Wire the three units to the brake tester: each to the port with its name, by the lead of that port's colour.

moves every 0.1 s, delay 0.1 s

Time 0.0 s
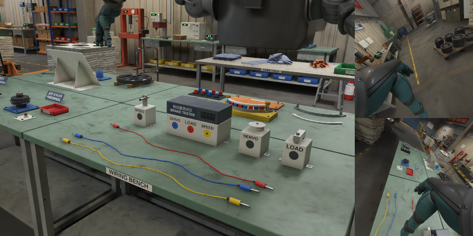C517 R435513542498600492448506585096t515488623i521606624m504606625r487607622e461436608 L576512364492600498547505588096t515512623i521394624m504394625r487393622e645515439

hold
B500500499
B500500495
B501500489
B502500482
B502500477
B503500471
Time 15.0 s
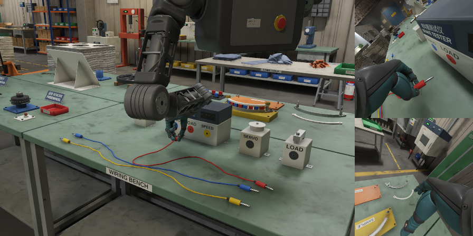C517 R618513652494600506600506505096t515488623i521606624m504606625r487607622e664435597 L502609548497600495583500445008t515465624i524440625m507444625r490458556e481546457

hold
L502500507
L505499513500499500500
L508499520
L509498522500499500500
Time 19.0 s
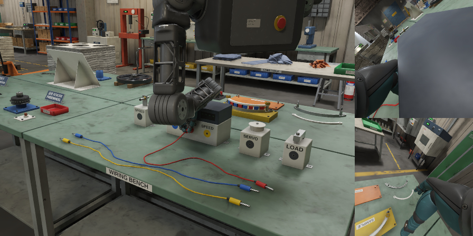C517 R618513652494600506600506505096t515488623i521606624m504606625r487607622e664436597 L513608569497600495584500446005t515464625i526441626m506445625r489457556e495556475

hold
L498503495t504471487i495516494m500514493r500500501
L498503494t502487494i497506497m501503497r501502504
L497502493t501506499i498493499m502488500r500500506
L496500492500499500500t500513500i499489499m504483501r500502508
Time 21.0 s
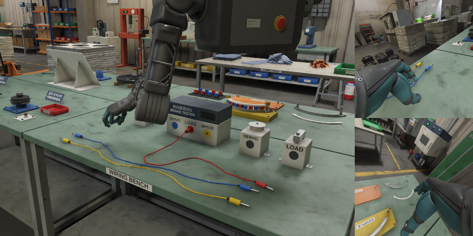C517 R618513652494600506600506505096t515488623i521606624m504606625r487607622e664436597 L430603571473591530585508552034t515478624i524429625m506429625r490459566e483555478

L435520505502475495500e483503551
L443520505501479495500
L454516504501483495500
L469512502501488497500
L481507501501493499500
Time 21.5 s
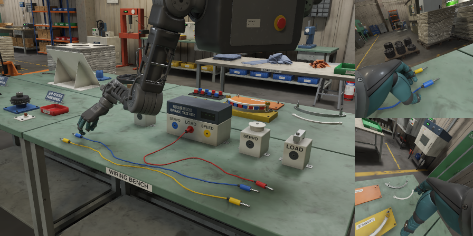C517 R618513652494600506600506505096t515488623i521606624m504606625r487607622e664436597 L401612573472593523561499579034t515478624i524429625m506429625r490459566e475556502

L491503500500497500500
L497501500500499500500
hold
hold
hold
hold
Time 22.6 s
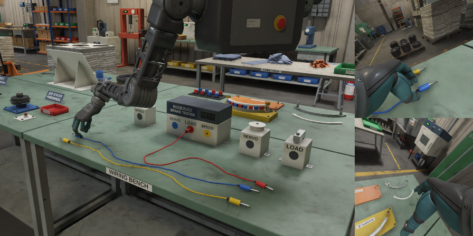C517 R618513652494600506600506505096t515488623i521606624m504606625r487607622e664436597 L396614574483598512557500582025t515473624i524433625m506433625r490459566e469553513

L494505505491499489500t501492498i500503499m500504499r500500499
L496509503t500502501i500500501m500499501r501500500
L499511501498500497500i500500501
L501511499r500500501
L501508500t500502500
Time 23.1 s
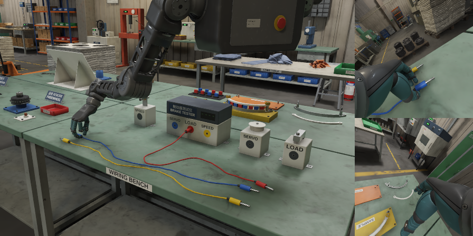C517 R618513652494600506600506505096t515488623i521606624m504606625r487607622e664436597 L395618575495600501556502583023t515472625i524433626m506434625r491460566e464548524

hold
L500502500
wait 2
L500501500t501495500i500506500m500505500
hold
L500501501i500507500m500505500
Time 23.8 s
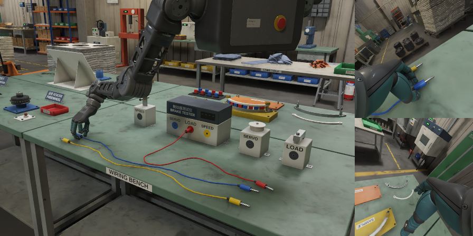C517 R618513652494600506600506505096t515488623i521606624m504606625r487607622e664436597 L395619575495600501557502582023t515472624i524434626m506434625r490460566e464548525

Lt500496500i500507499m500505500
L500501500t500496500i500507499m500505500
Lt500501500i500501499m500505500
Lm500505500
Lm500505500
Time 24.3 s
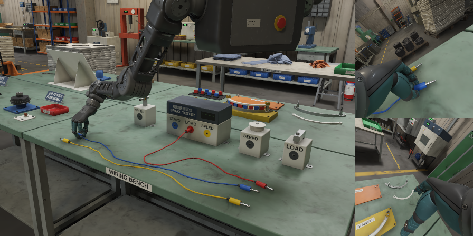C517 R618513652494600506600506505096t515488623i521606624m504606625r487607622e664436597 L395619576495600501557502582011t514468625i524442626m506443625r490460566e464548525

Lt501490498i499505499m500502499r500500499
Lt502481495i498509498m500504497r500500497
Lt502475492i498511497m499506496
Li498512496m499509495r500500497
Lr500500497
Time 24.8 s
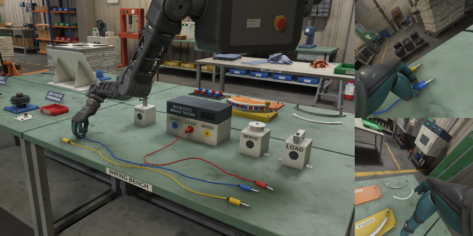C517 R618513652494600506600506505096t515488623i521606624m504606625r487607622e664436597 L395619576495600501557502582008t515466624i524441626m506444625r490459564e464548525

Li497513495m500510495
Lr500500497
L501499500500501501500
L501494499501503502500r500499497
L503487499503506504500
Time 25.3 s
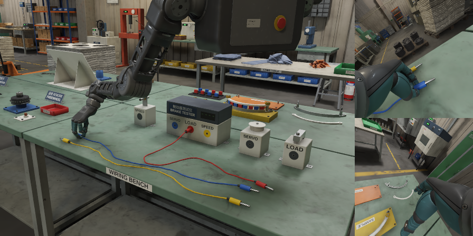C517 R618513652494600506600506505096t515488623i521606624m504606625r487607622e664436597 L395619575495600501557502582008t515466624i523442626m507444625r490459560e464548525

L506479497505510506500
L519475496506516510500r500499498e514516450
L537476493507521514500
L553481491508524516500
L558483490508524517500
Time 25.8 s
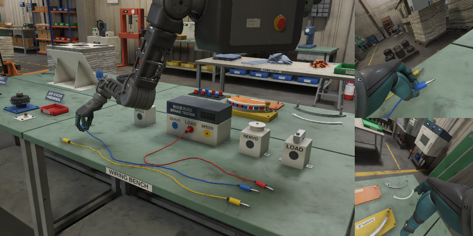C517 R618513652494600506600506505096t515488623i521606624m504606625r487607622e664435597 L401609575482598512573505568008t515466624i523442626m507444625r490458557e470554505

L559485491507524515500e519498435
L559488492504525511500e511492443
L560493492500525507500e506488451
L560497493497525505500e503486460
L560500493496525504500e501486466
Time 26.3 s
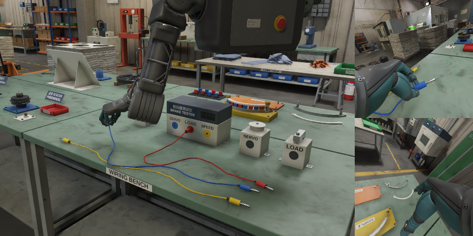C517 R618513652494600506600506505096t515488623i521606624m504606625r487607622e664436597 L431602571472591531593518533008t515466624i523442626m507444625r490458556e478553474

L560502493496525503500e499486470
L558504493493525500500e496488477
L555506495489524497500e494491486
L551508496485524494500e493495494
L550510496483523492500e493498500
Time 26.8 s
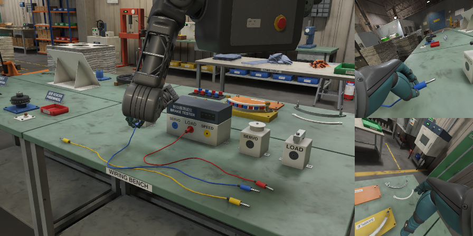C517 R618514652494600506600506505096t515488623i521606624m504606625r487607622e664436597 L461603567483594531597521489008t515466624i523442626m507444625r490458556e478547461

L545510497483521492500
L538509498485518493500
L528507500489513495500
L518504499493508497500
L510502499496504498500
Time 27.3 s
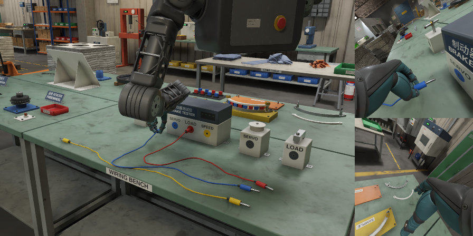C517 R618513652494600506600506505096t515488623i521606624m504606625r487607622e664436597 L482608565501600508589503454008t515466624i523442626m507444625r490458556e476548463

hold
L501500501500501499500
hold
hold
L501500504
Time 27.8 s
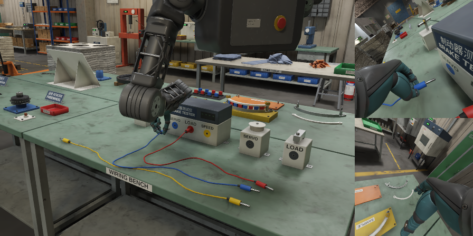C517 R618513652494600506600506505096t515488623i521606624m504606625r487607622e664436597 L485608564503600504587499450008t515466624i523442626m507444625r490458556e476548464

L504500509501500500500
L506500514
L507501515501500499500
L507501515
L507500515501501499500
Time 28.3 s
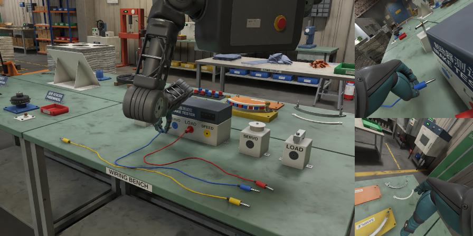C517 R618513652494600506600506505096t515488623i521606624m504606625r487607622e664436597 L487608569504600505587499450008t515466624i523442626m507444625r490458556e478551468

L507500513
L506500511
L506500509e502504510
L507500509
L507500510
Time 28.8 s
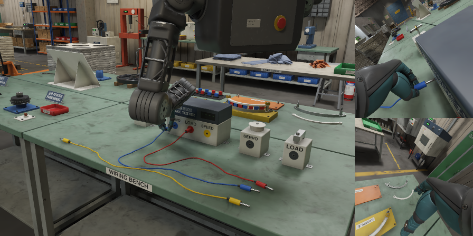C517 R618513652494600506600506505096t515488623i521606624m504606625r487607622e664436597 L491609575505600506586499450008t515466624i523442626m507444625r490458556e481553473

L508500510
L508499511
L509499512
hold
L505499506
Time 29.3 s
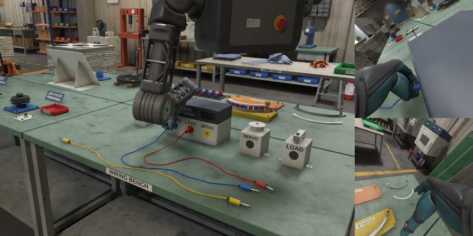C517 R617514651494600506600506505096t515488623i521606624m504606625r487607622e664436597 L493609579504600505587499450008t513466624i523442626m507444625r490458556e484555478

hold
hold
L508498507t506473489i498515494m499512494r500499500
L512497508t508460478i496522490m498519489
L514497510t509454473i496526488m497522487
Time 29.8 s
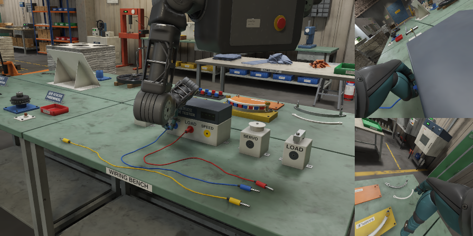C517 R617514651494600506600506505096t515488623i521606624m504606625r487607622e664436597 L493609579504600505587499450008t512466624i523442626m507444625r490457556e484556478

L515497512t509454472
L516497513i491525488m498523486
L512497510t510455472i494528486m498524485
L511497509
L512497509502501498500
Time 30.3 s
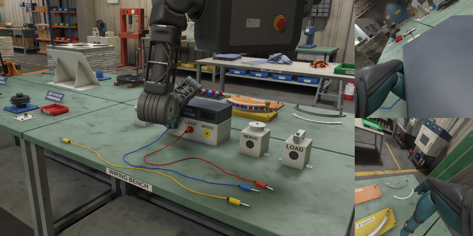C517 R617514651494600506600506505096t515488623i521606624m504606625r487607622e664436597 L496608581503600505587500451006t511463623i525441626m506443625r490457556e487557481

L512498510
L512498511
hold
hold
L508499506t511459477i495526488m500523487r500500499
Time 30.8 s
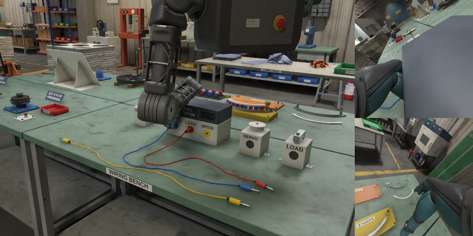C517 R617514651494600506600506505096t515488623i521606624m504606625r487607622e664436597 L496608582503600505587500451006t510463623i524441626m505443625r490457556e487557482

L504499503t510462480i495524489m500521488
L502500500t509464482i496523490m500520489
L500501498t508465483i495522491m500519490
L499501497t508466484
L498501495t508467484i500522491
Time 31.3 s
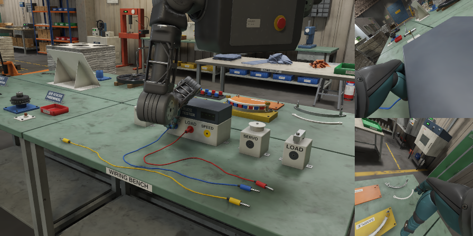C517 R618513652494600506600506505096t515488623i521606624m504606625r487607622e664436597 L495608582504600506587499450007t511464624i519441626m505444625r490457555e486556480

L498502495t508466485m500517491
Lt507467485i504520492
hold
hold
hold
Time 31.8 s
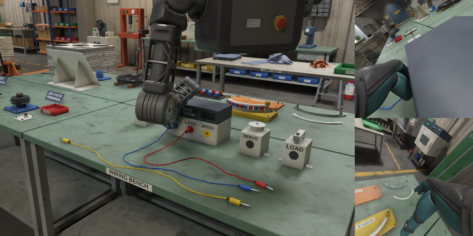C517 R618513652494600506600506505096t515488623i521606624m504606625r487607622e664436597 L495608581505600507586499450007t515465624i524442626m505445625r490457555e485556478

L500501497t503470487i494516493m500513493r500500501
Lt501486495i496506497m500502497r500502505
L499501496t500505499i499492499m500489499r500501505
L498499495500499501500t499512500i501487499m500485500r500503507e495498497
L492489491503494502500t499514500i500488499m500484500r500502507
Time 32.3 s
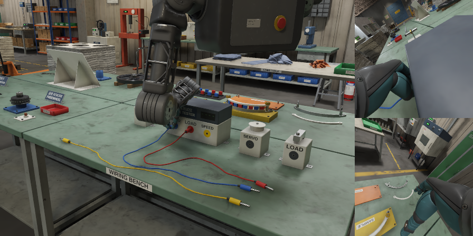C517 R618513652494600506600506505096t515488623i521606624m504606625r487607622e664436597 L495608580505600507586499450010t516465624i524440626m506442625r490458559e485556478

L484480489507488504500t499510501i499492500m500492501r500501505
L467482485512481505500t500503500i499498500
L449490485515477505500m500501500
L437496484517475505500i500501500e492490478
L435498485517475505500e493492483
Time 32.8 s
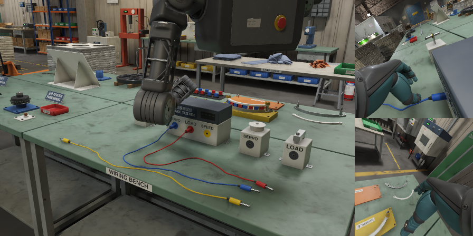C517 R618513652494600506600506505096t515488623i521606624m504606625r487607622e664435597 L482602575496598521595510472035t515478624i524428625m506428625r490460566e484553470

L436498486513475504500e496496492
L437499487508475502500e499500501
L437499489505475501500e499504509
L436500489503475500500e498506514
L436501489502475499500e497507519
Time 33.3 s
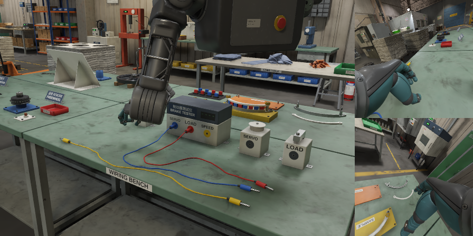C517 R618513652494600506600506505096t515488623i521606624m504606625r487607622e664436597 L449601569478591534597517517034t515478624i524429625m507429625r490460566e481551467

L436502488502475498500e496507523
L437506489502475497500e494508527
L438512489502476496500e491508531
L438518489502476495500e488506536
L441521490502477495500e485504538
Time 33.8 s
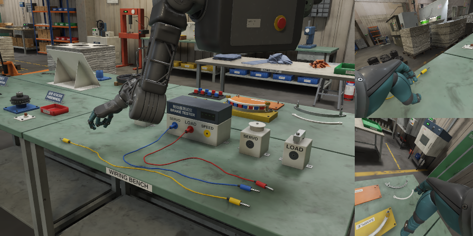C517 R618514652494600506600506505096t515488623i521606624m504606625r487607622e664436597 L416603563468591526581512557034t515478624i524429625m507429625r490460566e479555479

L448520491502479495500e484501537
L458517493502483496500e484499532
L472511495501488497500
L483507497501493499500
L493503499500497500500
